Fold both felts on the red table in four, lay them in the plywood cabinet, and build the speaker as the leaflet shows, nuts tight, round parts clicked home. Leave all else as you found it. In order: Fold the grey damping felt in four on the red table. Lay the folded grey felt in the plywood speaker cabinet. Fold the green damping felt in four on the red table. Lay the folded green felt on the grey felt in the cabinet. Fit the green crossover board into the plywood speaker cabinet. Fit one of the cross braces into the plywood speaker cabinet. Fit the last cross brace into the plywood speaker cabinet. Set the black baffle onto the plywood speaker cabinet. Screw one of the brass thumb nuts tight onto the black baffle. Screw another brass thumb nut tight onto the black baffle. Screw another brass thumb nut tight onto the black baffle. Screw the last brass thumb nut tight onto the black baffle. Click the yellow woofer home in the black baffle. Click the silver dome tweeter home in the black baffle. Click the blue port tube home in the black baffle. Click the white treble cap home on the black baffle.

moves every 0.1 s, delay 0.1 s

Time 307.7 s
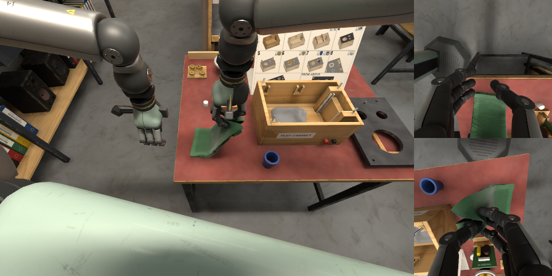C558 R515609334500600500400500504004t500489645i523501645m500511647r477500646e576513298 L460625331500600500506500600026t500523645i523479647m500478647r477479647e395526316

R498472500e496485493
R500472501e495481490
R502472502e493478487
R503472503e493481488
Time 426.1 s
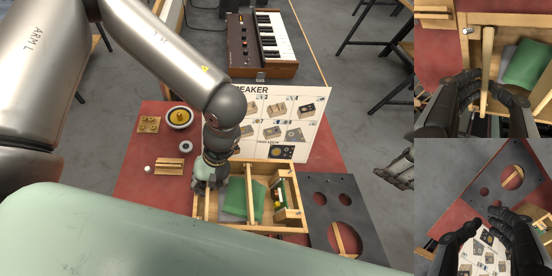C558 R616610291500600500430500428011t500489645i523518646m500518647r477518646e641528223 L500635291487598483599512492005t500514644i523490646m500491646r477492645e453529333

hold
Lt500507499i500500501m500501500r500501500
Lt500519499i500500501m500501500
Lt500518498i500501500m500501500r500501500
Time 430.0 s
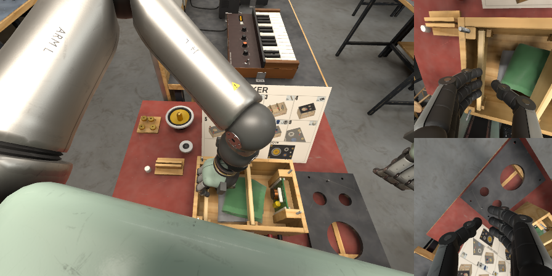C558 R616610291500600500430500428011t500489645i523518646m500518647r477518646e641528224 L503634290479598497598521494015t500524645i523490646m500491646r477492646e468525329

L499502500
hold
hold
hold
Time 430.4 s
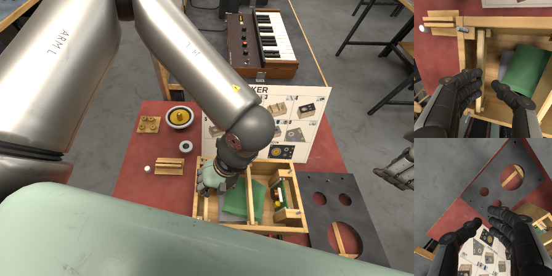C558 R616610291500600500430500428011t500489645i523518646m500518647r477518646e641528224 L503635290479598497598521494015t500524645i523490646m500491646r477492646e469526329

R498503497500497500500t500492500m500499500 L499492499500500498500
R496507494500492500500t500488500i500503500m500503500r500503500 L498484500500499497500
R494511492500488500500t500486500i500507500m500507500r500507500 L496476501500499496500
R493515490500485499500t500486500i500510500m500510500r500510500 L495472501499498495500e472480499
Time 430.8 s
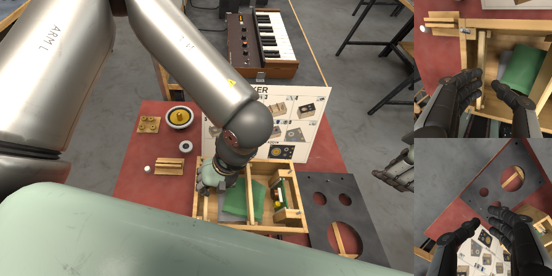C558 R616612290499600500434500425017t500484645i523518646m500518647r477518647e641529223 L503632291481598497598519494015t500524645i523490646m500491646r477492646e466524329

R493516490500484499500t500487500i500511500m500511500r500511500e503515497 L495474503499498494500e469482500
R493515491500484500500t500487500i500512500m500511500r500511500 L494479504499498494500e469488500
R493515491500486500500t500488500i500512500m500511500r500511500 L493487506500494496500e474494501
R493514492501488500500t500488500i500512500m500512500r500512500e502513498 L490493508500489497500e476499500
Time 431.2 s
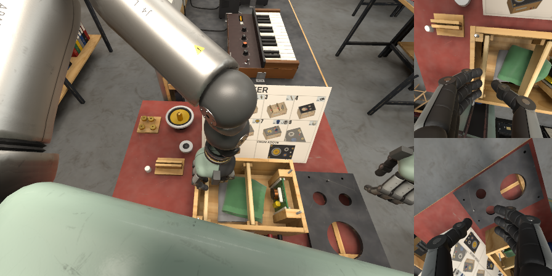C558 R613619286500600500454500411044t500469645i523530647m500530647r477530647e643534222 L502621292490599496599510497015t500524645i523490646m500491646r477492646e453517329

R493514492501489500500t500488500i500512500m500512500r500512500e502513497 L486496510501485498500
R493514492500490500500t500490500m500509500r500509500e501509500 L482497514502484499500
R493513493500490500500i500505500e501510501 L478497518502484499500
R493513493500490500500e501512501 L475497520502484498500
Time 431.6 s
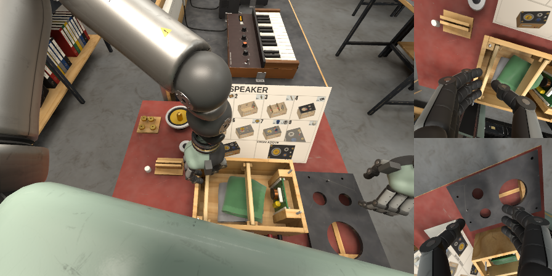C558 R611626283500600500470500405070t500456645i523544647m500544647r477544647e644539221 L496619297494600496598507517015t500524645i523490646m500491646r477492646e441516329

R493513493500490499500e502509500 L472497522502484498500
R493513493500490499500e502506500 L471498523502483499500
R493512494500490500500e501506501 L470498524502483499500
R494511494500490500500e501506501 L470498524502484499500
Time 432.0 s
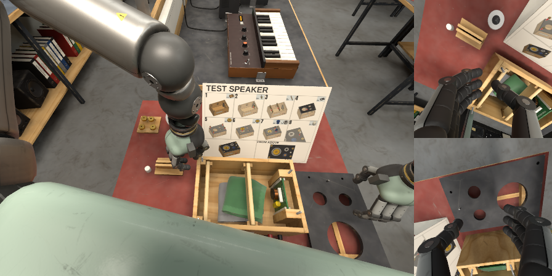C558 R608632280500600500485500401075t500453645i523546647m500546647r477546647e645544220 L485618307497600497591504541015t500524645i523490646m500491646r477492646e422517327

R495511494500490500500 L472499523502484499500
R495511495500490500500 L473499523502484499500
R496511495500491500500 L474500522502484500500
R496511494500492500500 L477500520501484500500
